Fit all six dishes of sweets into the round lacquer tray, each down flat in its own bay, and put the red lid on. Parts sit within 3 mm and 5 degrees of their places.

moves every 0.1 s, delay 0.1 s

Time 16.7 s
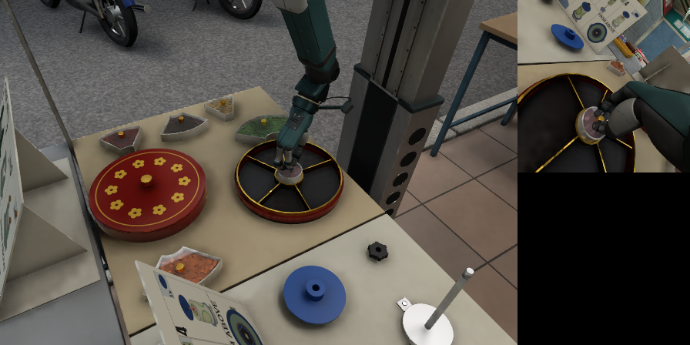C544 R525658419500600498433499426007t515535624i524555625m507558625e516525415

R500504500
R500504500
R500504500
hold
hold
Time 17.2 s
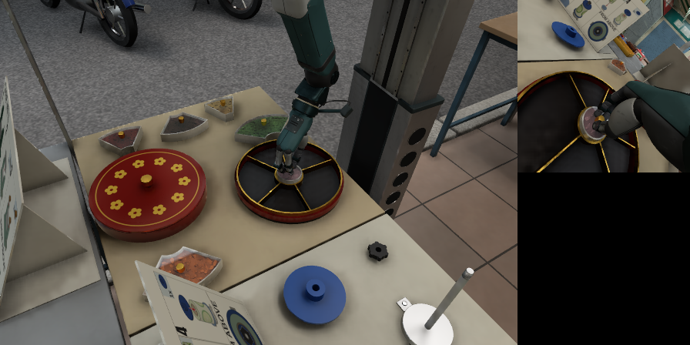C544 R525660419500600498433499426007t515535624i524555625m507558625e517527415

R500500500
hold
hold
hold
R500500500
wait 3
Rt502510497i499495498
Rt501504499i500498499m500498499
Rt500499500i500501500m500501500
Rt500497500i500503500m500503500
Rt500495500i500505500m500505500
Rt500495500i499508500m500506500
Rt500497500m500504500
Rt500499500
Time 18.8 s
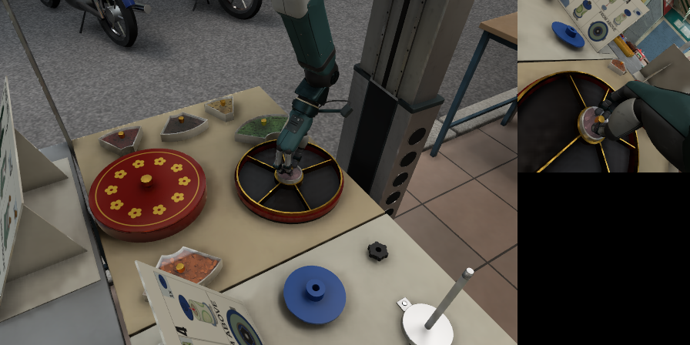C544 R525660419500600498433499426017t515530624i524561625m507563625e517527415

R500499500t500496500i500505500m500504500
R497492502500502500500t500484500i500516500m500516501
R491483506500504499500t500476500i500522500m500521501
R478482514502510498500i500520500m500520500
R464487523504516495500
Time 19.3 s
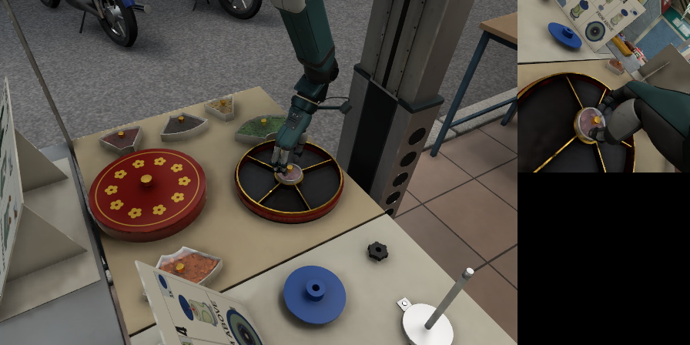C544 R523657420501600498431499427046t515517624i524578626m507578626e515524416

R454492530504521493500
R449495533504522493500
R448496534504521493500
R447497535504520492500
R447497536503520492500
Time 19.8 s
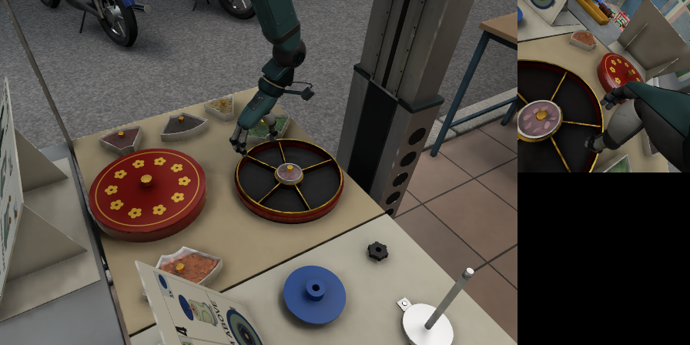C544 R502652434512599502412512455070t515505624i524589626m507589625e498512436

R447497537503519492500
R447496537502517492500
R447496537502516492500
R447497537502515492500
R448497537501514492500
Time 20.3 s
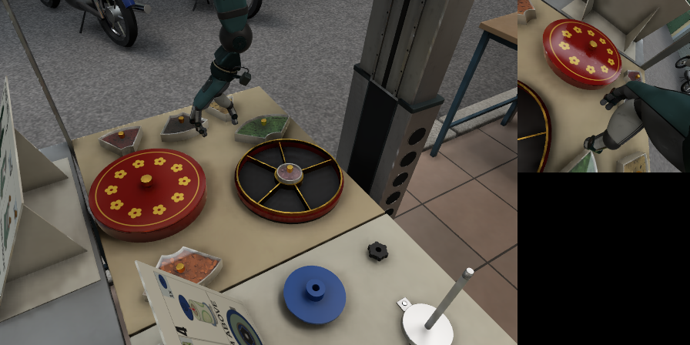C544 R476651451527596500405527486070t515504624i524589626m507589625e489504459

R448497536501512492500
R450498535501511492500
R454500532500510493500
R460503529500509494500
R473509520500506496500
